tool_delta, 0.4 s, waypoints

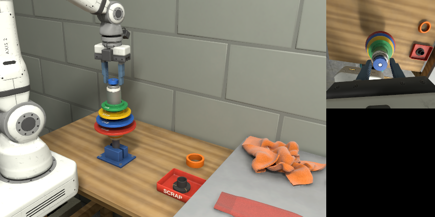R -163 333 1046, 0 100 0, 94 0 -33, 46. Camera 643, 1 38 92, 100 -2 0

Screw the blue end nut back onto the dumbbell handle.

R500500500500500466500
